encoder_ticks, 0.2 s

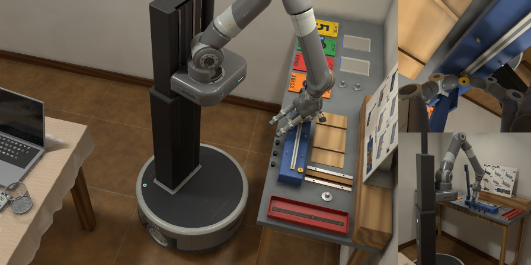R joints -44 31 -29 123 21 48 94, 434 159 72, -16 8 -98, -47 -88 0, 18, tips 0 -23 158, 30 125 157, 0 19 161, -30 124 157. Torso joints 783. Base. Camera 921 -1196 1495, -40 54 -74, 79 61 2
1552,2406,1719,3452,2289,2595,3123,18,0,-23,158,30,125,157,0,19,161,-30,124,157,783,0,0,2048

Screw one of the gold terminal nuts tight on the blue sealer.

1552,2406,1719,3452,2292,2595,3125,1,0,-14,154,30,118,163,0,7,154,-30,117,163,783,0,0,2048
